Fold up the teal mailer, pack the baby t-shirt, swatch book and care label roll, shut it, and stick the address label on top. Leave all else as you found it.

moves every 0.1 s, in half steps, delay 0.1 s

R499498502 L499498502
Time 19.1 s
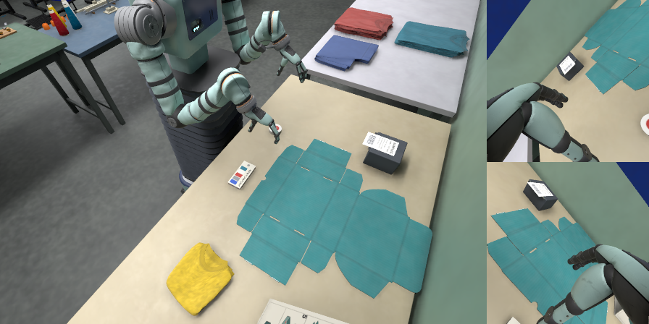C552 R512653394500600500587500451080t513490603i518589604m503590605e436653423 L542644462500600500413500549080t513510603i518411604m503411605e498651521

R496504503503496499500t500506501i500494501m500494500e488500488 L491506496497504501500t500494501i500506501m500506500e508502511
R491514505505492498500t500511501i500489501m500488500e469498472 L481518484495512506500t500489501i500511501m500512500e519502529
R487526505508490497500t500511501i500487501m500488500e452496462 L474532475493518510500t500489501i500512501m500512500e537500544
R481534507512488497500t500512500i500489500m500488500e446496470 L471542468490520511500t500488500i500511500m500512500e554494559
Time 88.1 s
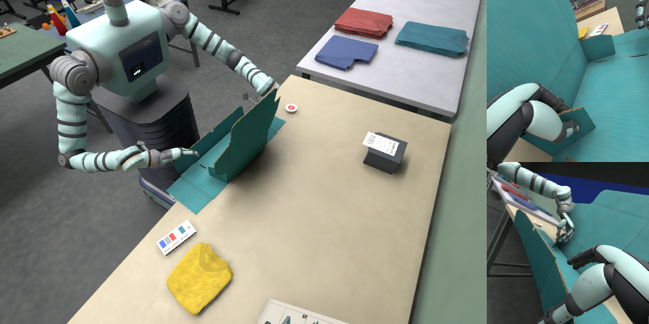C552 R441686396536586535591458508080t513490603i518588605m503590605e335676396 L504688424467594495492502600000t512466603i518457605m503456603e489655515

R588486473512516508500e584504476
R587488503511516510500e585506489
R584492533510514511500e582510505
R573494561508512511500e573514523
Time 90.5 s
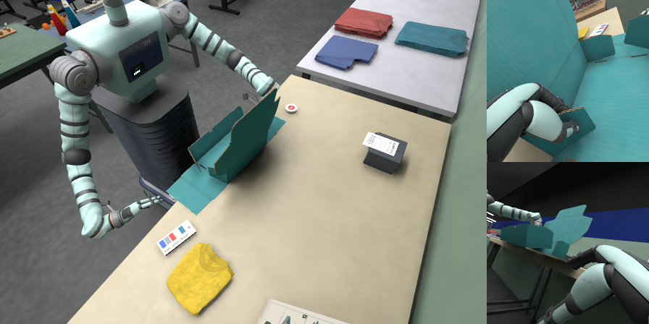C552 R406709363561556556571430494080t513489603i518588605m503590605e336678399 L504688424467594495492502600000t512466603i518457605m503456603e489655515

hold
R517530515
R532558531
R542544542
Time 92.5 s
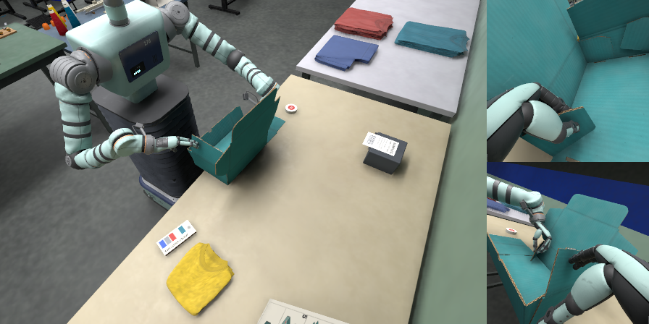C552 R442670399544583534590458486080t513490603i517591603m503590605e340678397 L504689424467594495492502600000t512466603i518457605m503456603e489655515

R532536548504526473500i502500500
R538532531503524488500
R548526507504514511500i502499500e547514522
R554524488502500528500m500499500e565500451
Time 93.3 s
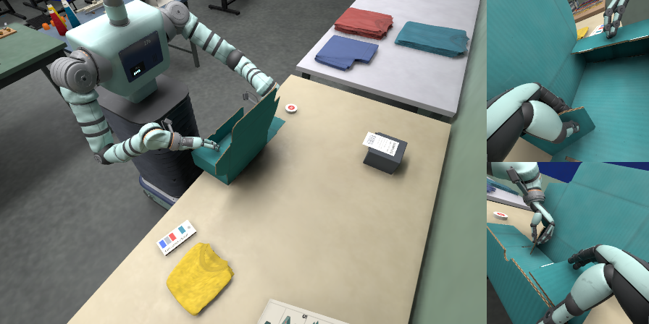C552 R459680405533589531593474475080t513488603i518590604m504590605e359685407 L504689424467594496492502600000t512466603i518457605m503456604e489655515

R505520498504506544500t499502501
R502518496505510540500m500498501
R498516495504508533500t499502501
R480514504496488514500t499503501m499497501e499498493
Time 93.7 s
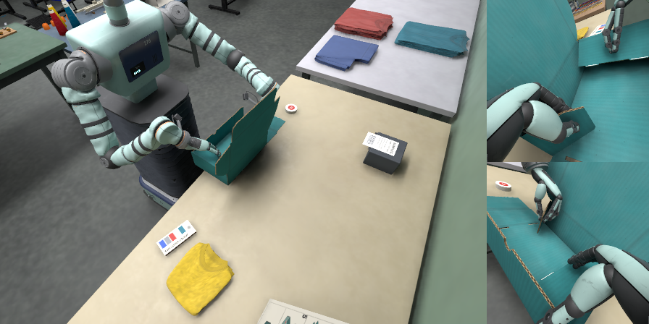C552 R458684404506594534596504471080t513487603i518589604m504592605e370681398 L504689424467594495492502600000t512466603i518457605m503456604e489655515

R462512511486462493500t499504501m498496501e461506499
R462510506478446481500e450504494
R473510496475440477500t500507501i500497501m499494500e458496487
R492508485475436477500t500508501i500495501m500493500e476490480
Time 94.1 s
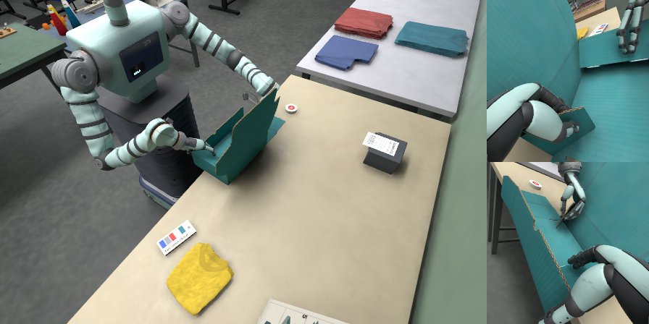C552 R452687406503598522600497500080t513491604i518589604m504591605e365681397 L504689424467594496492502600000t512466603i518457605m503456604e489655515

R507506475475436477500t500507501e496486476
R523506469475438477500t500506500i500495500m500499500e515484474
R534504465473438476500t500505500i500495500m499501500e529482472
R539502463473438476500t500504500i500495500e540480472
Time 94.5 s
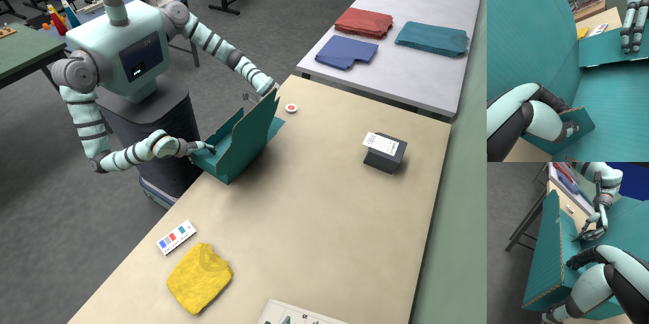C552 R455688400514599506586485549072t513500605i518582605m504587605e363678392 L504689424467594496492502600000t512466603i518457605m503456604e489655515

R539500468476444480500t500505500i499501500e544480477
R534500474484466488500t500505500
R528500482494488495500t500505500
R517498492t500505500
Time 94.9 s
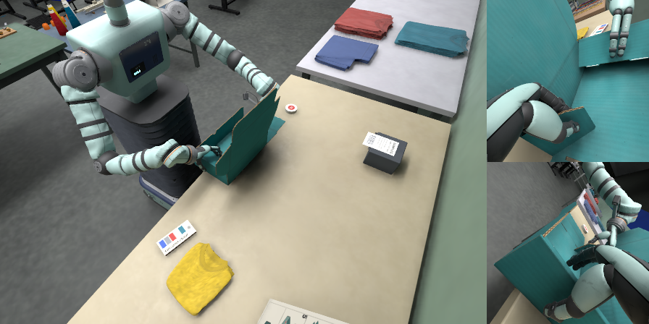C552 R462688394525597499563484576068t513505605i518584605m503588605e372674386 L504689424467594495492502600000t512466603i518457605m503456604e489655515

R508498502t500505500 L498520499505500504500
R505498504t500504500
R504500502499502502500t500505499i500495501m500498500
R498506495492504507500t500509499i500493501m500496500
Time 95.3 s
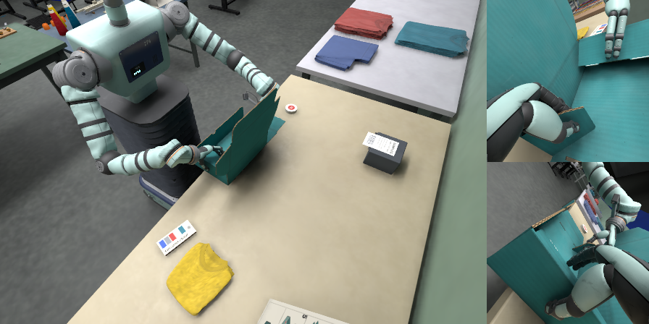C552 R464688393526597499563484576065t513508605i517584605m503588605e374673386 L504689424467594495491502600000t512466603i518457605m503456604e489655515

R494514489482504514500t501510499i500493501
R495516491482504514500t501508500i500493501m500496501
R499516497485504513500i500492501m500496501
R501516498488504512500t500503500i500492500m500496500
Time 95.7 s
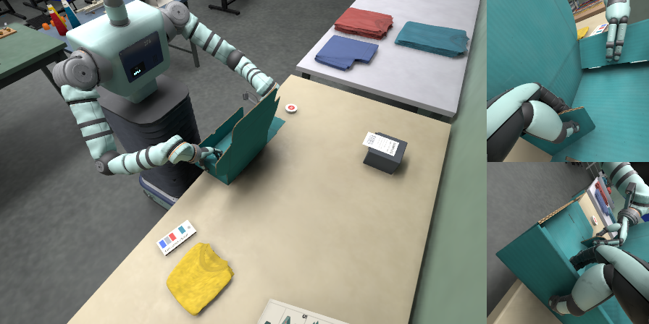C552 R463691392517598488566498575052t513516604i518579606m503584605e375672384 L504689424467594495491502600000t512466603i518457605m503456604e489655515

R503512499489504508500t500503500
R503508499490504506500t500504500m500498500
R501506498493502506500t500506499i500497500m500498500
R499506497
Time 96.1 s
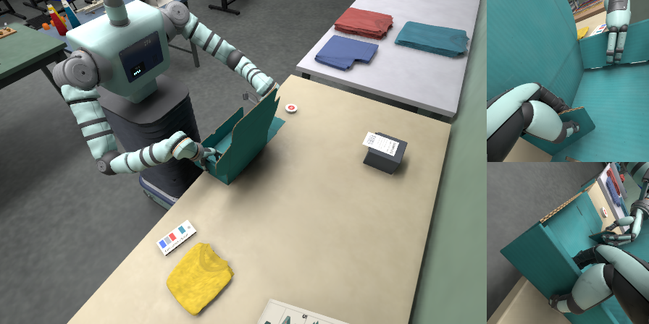C552 R463693392511597479567508573046t513518604i518574605m503580605e377671384 L504689424467594495491502600000t512466603i518457605m503456604e489655515

R496506494503500499500
R495504491506498496500t501503500
R494504490510498494500t501503500i500496500m500498500
R494502489511498492500
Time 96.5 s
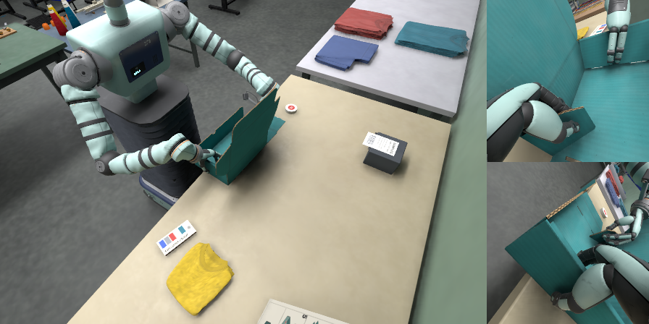C552 R462694391512598482567505574042t513522604i518574605m503579605e376671384 L504689424467594495491502600000t512466603i518457605m503456604e489655515

R493498488511498492500t500502500i500495500m500498500
R492498489508498493500t500502500m500498500
R494498493505498494500i500495500
R498500495504498497500t500502500i500494500m500498500
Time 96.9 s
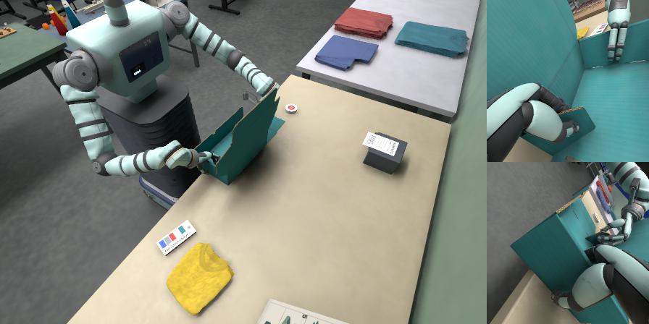C552 R461694389518598489566496575038t513524604i518573605m503576605e372672384 L504689424467594495491502600000t512466603i518457605m503456604e489655515

Rt500503499i500493500m500498500
Rt500505499i500492500m500497500
Rt500505499i500492500 L501500498500500500500
Rt500506499i500491500m500497500
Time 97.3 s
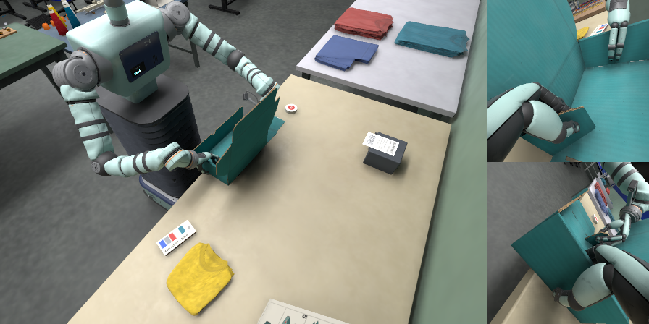C552 R461694389519598490565495576031t513528603i518570606m504574605e371672384 L504689424467594495491502600000t512466603i518457605m503456604e489655515

R500498500t500506498i500491499m500496499
Rt500507498i500491499m500496499
Rt501508497i500490498m500496499 L498502504
R496498503t501510497i500490498m500497500
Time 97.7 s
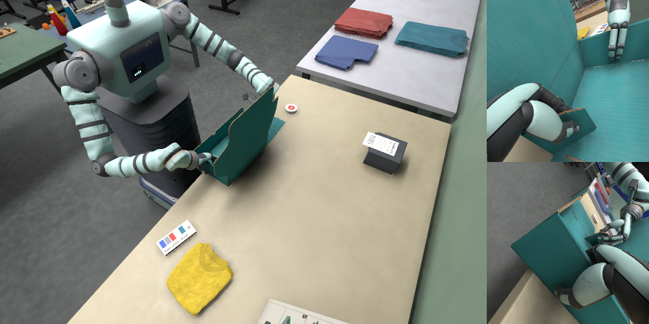C552 R461694388519598490565495575026t513530603i518567605m504569605e371672384 L505688424467594495491502600000t512466603i518457605m503456604e489655515

R495496502t501511496i500489498m500497500
R493496501501498498500t501512496i500488499
R495496502504498495500t501513495i499487498m500497499
R497496501506498496500t501513495i499486498m500497500
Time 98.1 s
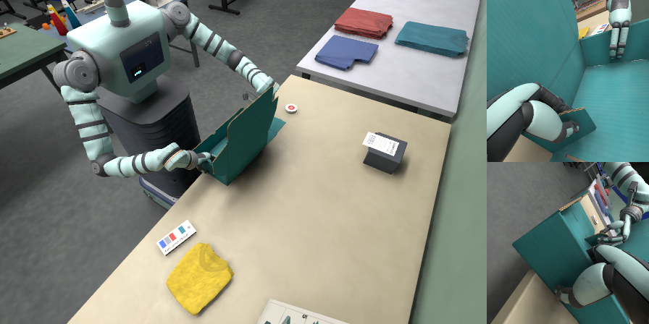C552 R461694389520598491565494576023t513531602i518567605m504567605e370673384 L505688424467594495491502600000t512466603i518457605m503456604e489655515

Rt501514494i500485497m500496499 Lm501508495
Rt502515494i500484497
Rt502516494m500496499
Rt502517493i500483497
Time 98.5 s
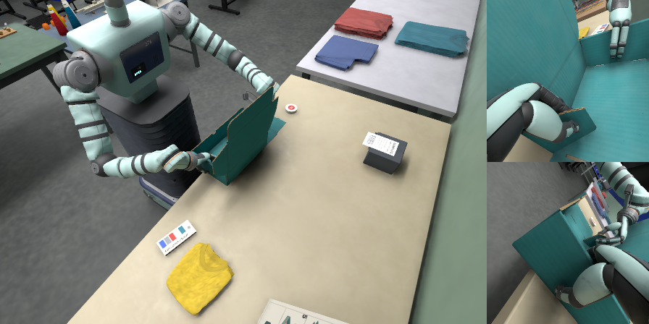C552 R460694389521597493564491576022t514532602i518566605m504567604e370673385 L505688424467594495491502600000t512466603i518457605m504455604e489655515

Rt502519492i500482496m500495499
hold
Rt502520491i499480496m500494499
Rt502521490i499480495m500493499
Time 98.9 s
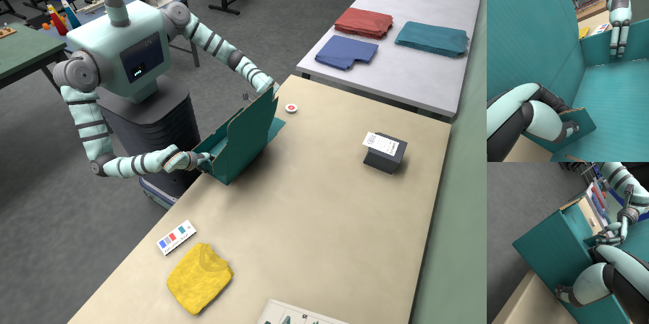C552 R460694389521597493564491576021t514532603i518566605m504566604e370673385 L505688424467594495491502600000t512466603i518457605m504455604e489655515

Rt502522489i499479495
Rt502524488i499479494
hold
Rt503526487i500478494m500493498
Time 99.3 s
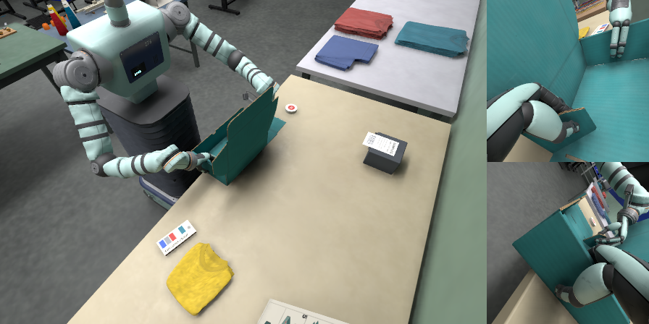C552 R460694389521597493564491576018t513533603i517563605m503564604e370673385 L505688424467594495491502600000t512466603i518457605m504455604e489655515

hold
hold
hold
hold
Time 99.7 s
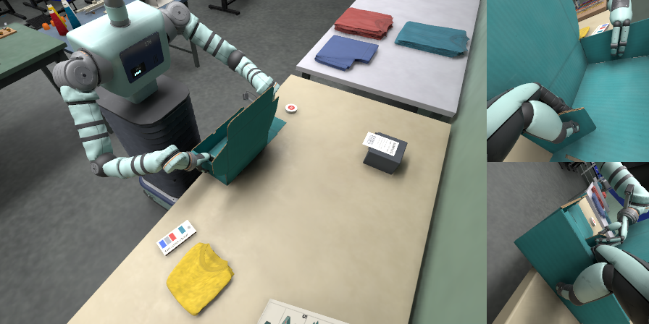C552 R460694388521598493564491576011t514536602i518558605m504560603e370673384 L505688424467594495491502600000t512466603i518457605m504455604e489655515

hold
Rt502523487i499485495
hold
Rm500498500
R500496504501500498500 L497508501
